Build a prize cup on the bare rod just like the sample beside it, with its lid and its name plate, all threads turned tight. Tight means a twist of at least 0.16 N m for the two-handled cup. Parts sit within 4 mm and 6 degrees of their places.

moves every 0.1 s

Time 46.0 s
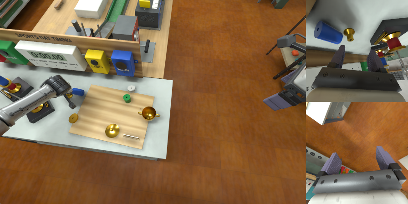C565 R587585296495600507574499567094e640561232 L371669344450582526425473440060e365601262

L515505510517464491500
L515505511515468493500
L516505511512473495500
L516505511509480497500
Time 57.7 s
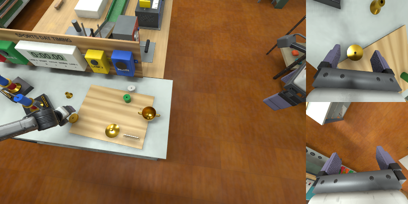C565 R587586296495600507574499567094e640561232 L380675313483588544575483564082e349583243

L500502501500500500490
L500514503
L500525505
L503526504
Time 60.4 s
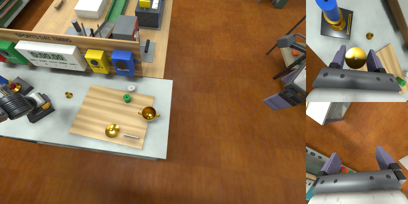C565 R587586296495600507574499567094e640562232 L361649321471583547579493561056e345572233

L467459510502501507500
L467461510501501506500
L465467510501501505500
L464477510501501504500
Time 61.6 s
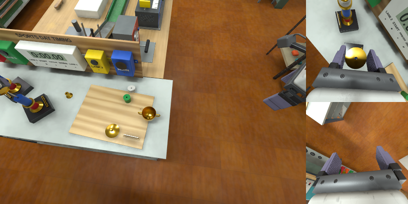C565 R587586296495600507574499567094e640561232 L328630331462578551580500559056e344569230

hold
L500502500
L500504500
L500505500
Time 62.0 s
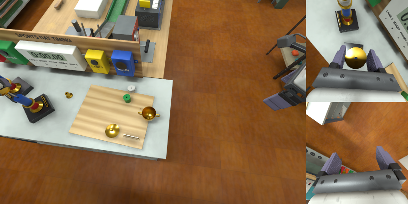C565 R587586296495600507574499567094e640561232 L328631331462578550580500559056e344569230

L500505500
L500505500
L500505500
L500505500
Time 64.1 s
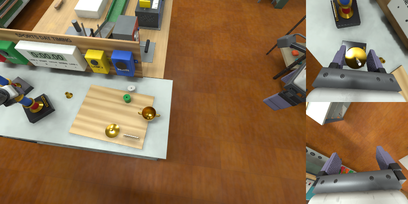C565 R587586296495600507574499567094e640561232 L328649331462578551580500560056e346574236

L500502500
L500501500
hold
hold
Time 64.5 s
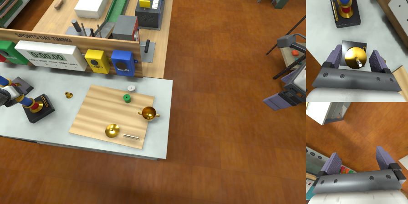C565 R587586296495600507574499567094e640562232 L328650331462578551580500559074e346575236

hold
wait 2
L509490488
L520481477500500500486
L532483476500499501500
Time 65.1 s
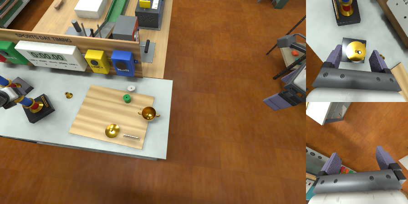C565 R587586296495600507574499567094e640562232 L332646326462578551580500560074e344571230

L544490484500499501500
L551500496500499502500
L552508505500498503500
L553512510500498503500e507515531
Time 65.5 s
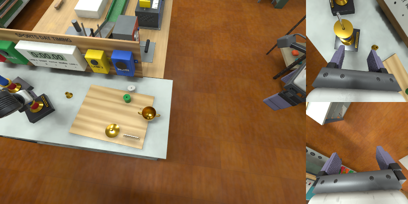C565 R587586296495600507574499567094e640561232 L349644322459576550579502561062e345572232

L553512511500498502500e510514534
L552511511500498503500
L552512510499498503500
L553512510499498503500
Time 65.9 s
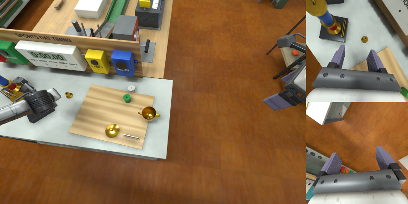C565 R587585296495600507574499567094e640561232 L376650327454574548577506564060e350580248

L552512510500498503500
L552512510500498502500
L552512510500498502500e530520539
L552512511500498503500e533518539
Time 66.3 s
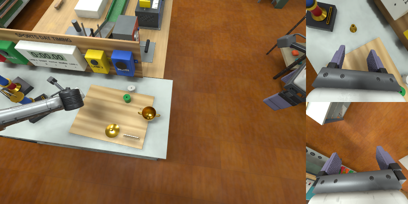C565 R587585296495600507574499567094e640561232 L398655331449573547574509566060e362589265

L552511511500499503500
L552511510500498503500
L552512510500498503500
L552512510499498503500
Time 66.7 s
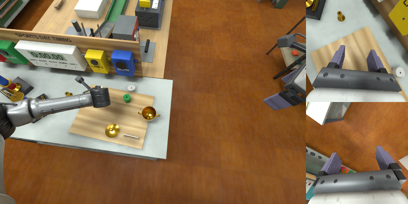C565 R587585296495600507574499567094e640561232 L422660336445570545572513568060e380598280

L552512510500498502500
L552512510500498502500
L552512509500499503500
L552511510500499503500
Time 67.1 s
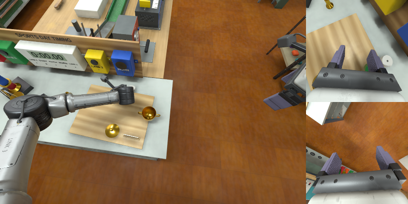C565 R587585296495600507574499567094e640561232 L441665340441568543569516570060e401606290

L552511510500498503500e557510515
L552511510500498503500
L551512511500498502500
L544516514500498502500
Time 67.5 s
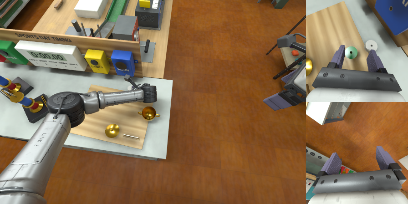C565 R587585296495600507574499567094e640561232 L467671345436565541566519573060e427611294

L534520517500499502500
L513520517
L494517515
L489510510
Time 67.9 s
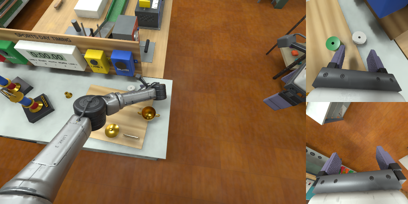C565 R587585296495600507574499567094e640561232 L475679352434564540565521573060e443614293

hold
L501500500500500500500
L500500500
hold
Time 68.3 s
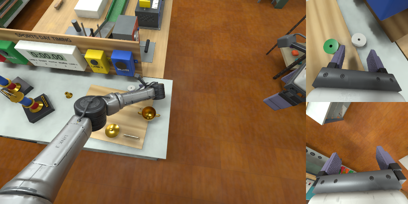C565 R587585296495600507574499567094e640561232 L474679353434564540565521573060e443614292

hold
hold
L493504506
L485509513
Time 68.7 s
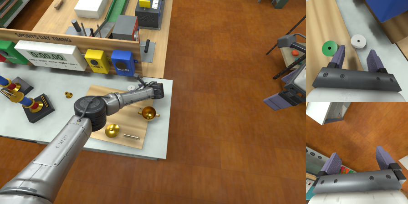C565 R587585296495600507574499567094e640561232 L472681355434564540565521573060e443614292

L481510516501500501500
L483509514
L486508512
L488506511
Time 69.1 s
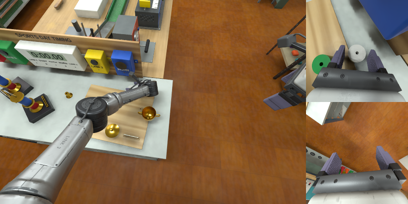C565 R587585296495600507574499567094e640561232 L464685361434563541564521574060e444616292

L493503506
L498501502
hold
L500500500500500500460
L500500500500500500460
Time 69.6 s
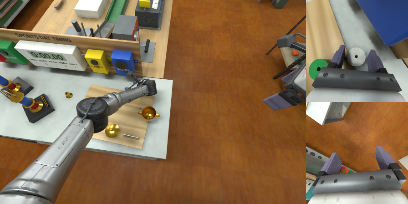C565 R587585296495600507574499567094e640561232 L463685362434563541565520573060e445616291

L499500500500500500460
hold
L500500500500500500460
L500500500500500500490
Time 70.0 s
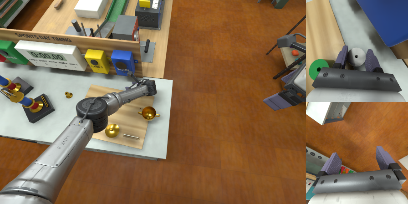C565 R587585296495600507574499567094e640561232 L463685362434563541565521573047e445616291

L501498500500500500490
L505490497500500500490
L510481494
L517479490
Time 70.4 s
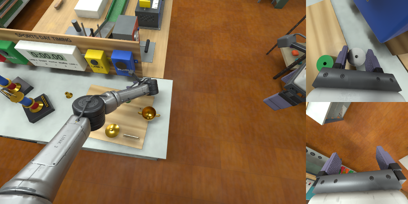C565 R587585296495600507574499567094e640561232 L466680360434563541565520573047e442614293

L521482486500500500500
L512481483
L495479483501500500500e473490506
L472480488502500500500e457488505
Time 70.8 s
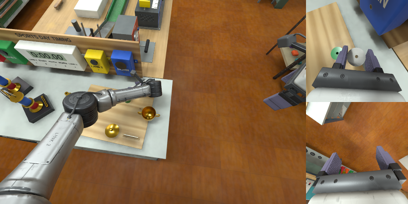C565 R587585296495600507574499567094e640561232 L468671353434563542565519573047e436611295

L456482491502500500500e447488501
L449482492502500499500
L449483492502500499500
L450483492502499500500
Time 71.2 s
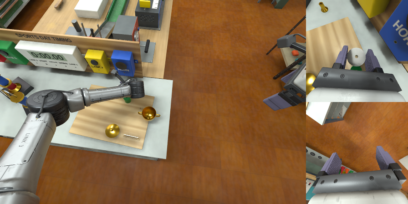C565 R587586296495600507574499567094e640562232 L450665349435562544566516573047e412606294

L451482492503499500500
L451482493
L450482493502500500500
L451482492502500499500
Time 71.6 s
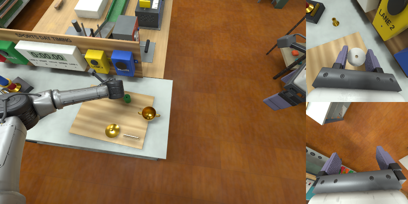C565 R587586296495600507574499567094e640562232 L425656346436561546566513574047e391599287

L451483492502500499500e458480479
L451483492503500500500
L451482492503500500500
L452482492502500500500
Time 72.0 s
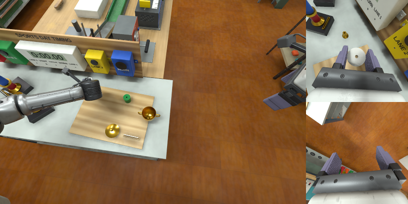C565 R587585296495600507574499567094e640561232 L406649343436560549566509575047e373591277

L451482493502500500500
L451482493502500499500
L451482492503500499500
L451483491
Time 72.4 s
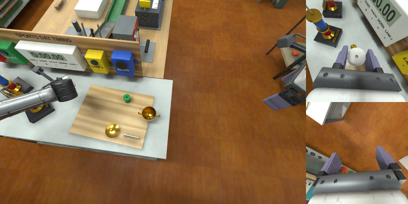C565 R587585296495600507574499567094e640561232 L385641340437559551566506575047e359584263

L451483492502500500500
L451482492503500500500
L451481492503500500500
L451482492502500499500
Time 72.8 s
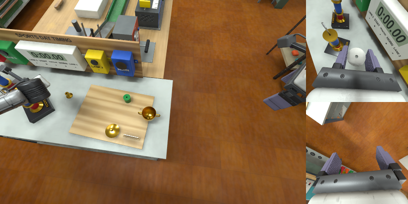C565 R587586296495600507574499567094e640561232 L360632336437557553566503575047e350577248

L452483492502500499500
L454487492502500500500
L457492492502500500500
L461497492
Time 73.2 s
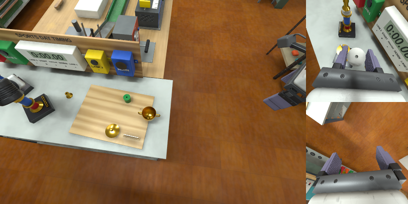C565 R587585296495600507574499567094e640561232 L340628332438556555566500575047e345572236

L465501492
L470503493
L476504494
L487502497
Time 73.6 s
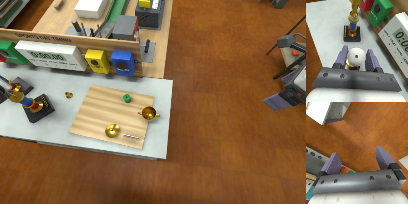C565 R587586296495600507574499567094e640561232 L328629330438556555566500575047e344570231

L496500499
hold
L500500500
hold
L500502500
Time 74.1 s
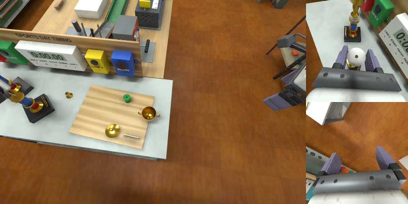C565 R587586296495600507574499567094e640561232 L328629329438556555566500575047e344570230

L500504500
L500504500
L500505500
L500505500
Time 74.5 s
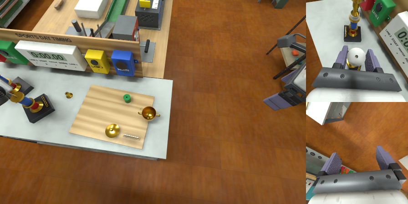C565 R587585296495600507574499567094e640561232 L328631329438556555566500575047e344571231

L500505500
L500505500
L500505500
L500505500
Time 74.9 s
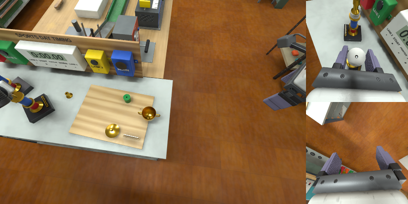C565 R587585296495600507574499567094e640561232 L328633329438556555566500575047e344571232

L500504500
L500504500
L500505500
L500505500
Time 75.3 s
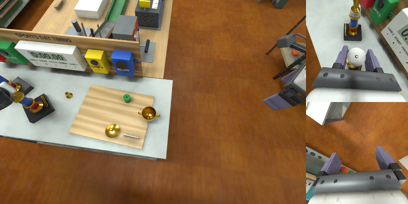C565 R587586296495600507574499567094e640561232 L328636329438556555566500575047e345572232

L500504500
L500502500
L500501500
hold
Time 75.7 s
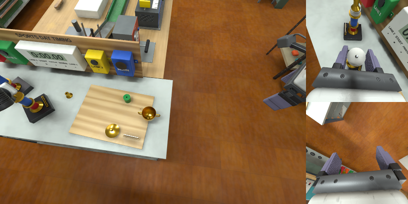C565 R587585296495600507574499567094e640561232 L328637329438556555566500575047e345572233

hold
L500512500
L500523500
L501522500
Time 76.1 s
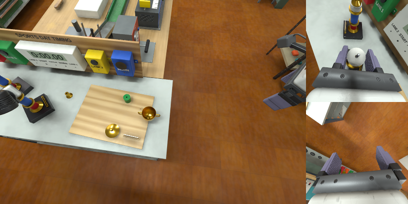C565 R587585296495600507574499567094e640561232 L328643330438556555566500575047e345574235

L501516500500500500517
L499508500
L500503500
hold
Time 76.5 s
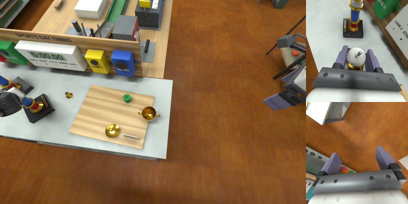C565 R587586296495600507574499567094e640561232 L328646329438556555566500575051e346576236

hold
hold
hold
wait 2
L510492492
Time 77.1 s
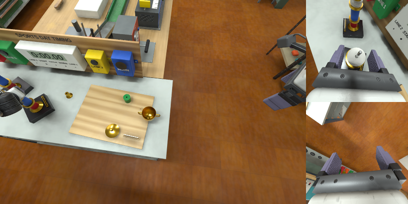C565 R587586296495600507574499567094e640561232 L328646329438556555566500575064e346576237

L520485485500501500482
L530490487498502498500
L536500495496504497500
L535514510495506496500
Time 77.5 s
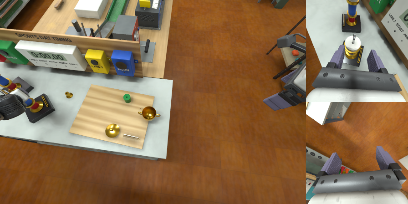C565 R587586296495600507574499567094e640561232 L340642325441559555569501573058e345573233

L530527522495507495500e508511528
L527532527494507495500
L526531528494507495500
L527533526494507494500
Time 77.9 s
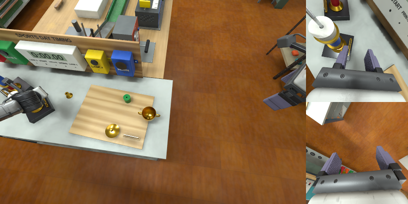C565 R587585296495600507574499567094e640561232 L353655335451568555576501565046e350579246

L527532526494507494500
L525530526494507495500
L523528524495507495500
L519523518496505496500
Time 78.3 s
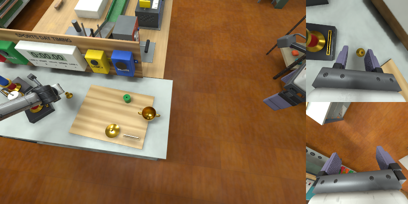C565 R587585296495600507574499567094e640561232 L364669347463576554583500556046e358587259

L514516513497504498500
L507508507498502499500
hold
hold
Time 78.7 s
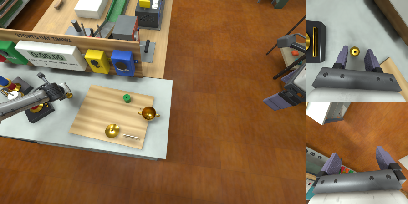C565 R587585296495600507574499567094e640562232 L368673350466578552584500554046e361589263

hold
L497508504500500500490
L495517507
L496519505e509508509
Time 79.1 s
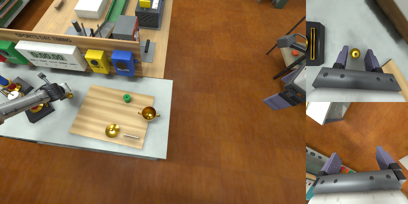C565 R587586296495600507574499567094e640561232 L366677352467578552584500554043e363591265

L498517502
L499515502
L499514500
L500508500
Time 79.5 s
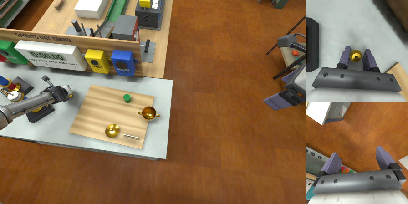C565 R587585296495600507574499567094e640561232 L366684353467578552584500554036e366595268

hold
L500500500
L500500500500500500464
hold
